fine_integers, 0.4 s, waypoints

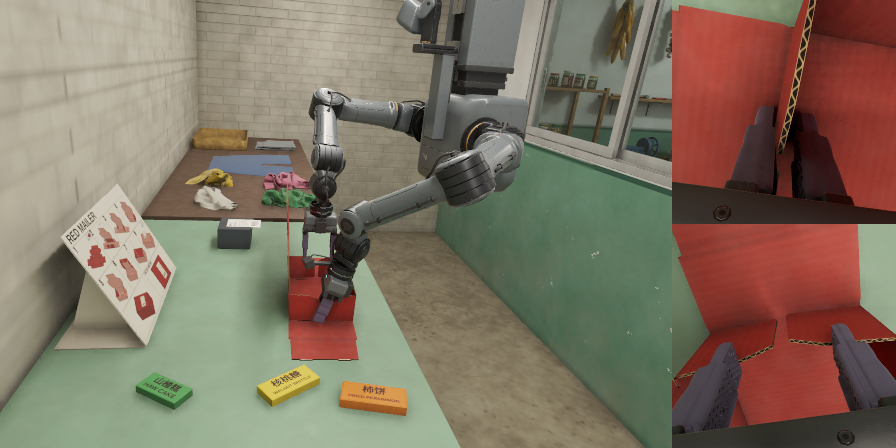R 438 11 88, 0 0 -100, -98 19 0, 70. L 490 254 19, 34 -7 -94, -19 -98 0, 18. Base. Camera 777 1308 643, -27 -91 -32, -96 26 7
43839,1092,8800,-19961,24246,0,6970,49021,25429,1894,30456,-2941,5368,1801,0,0,0

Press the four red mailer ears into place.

43718,1049,8507,-19975,24264,-6,6946,48974,25509,1277,30460,-2945,5363,1,3,-4,-3
